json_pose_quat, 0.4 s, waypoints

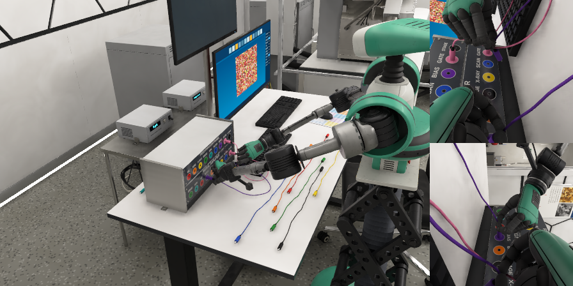R 601 -73 67, 81 20 -56, -4 96 28, 0, tips 18 40 107, 20 54 108, 7 45 65, -10 42 58, -21 41 52. L 642 83 54, 65 -1 -76, -16 98 -15, 0, tips 17 -41 106, 20 -51 107, 7 -45 62, -10 -43 56, -21 -42 51. Base. Camera -37 1357 1031, 41 -78 -48, -90 -43 -6
{"right": {"position": [0.601, -0.073, 0.067], "rotation": [0.450, 0.048, 0.881, 0.136], "gripper": 0.000, "thumb": [0.018, 0.040, 0.107], "index": [0.020, 0.054, 0.108], "middle": [0.007, 0.045, 0.065], "ring": [-0.010, 0.042, 0.058], "little": [-0.021, 0.041, 0.052]}, "left": {"position": [0.642, 0.083, 0.054], "rotation": [0.347, -0.101, 0.931, -0.043], "gripper": 0.000, "thumb": [0.017, -0.041, 0.106], "index": [0.020, -0.051, 0.107], "middle": [0.007, -0.045, 0.062], "ring": [-0.010, -0.043, 0.056], "little": [-0.021, -0.042, 0.051]}, "base": [0.000, 0.000, 0.000]}

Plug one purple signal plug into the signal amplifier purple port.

{"right": {"rotation": [0.450, 0.047, 0.881, 0.135], "thumb": [0.018, 0.044, 0.104], "index": [0.020, 0.050, 0.106], "middle": [0.007, 0.045, 0.064]}, "left": {"position": [0.639, 0.082, 0.053], "rotation": [0.349, -0.105, 0.930, -0.039], "thumb": [0.023, -0.067, 0.086], "index": [0.025, -0.028, 0.087], "middle": [0.007, -0.045, 0.063], "ring": [-0.010, -0.042, 0.056]}}
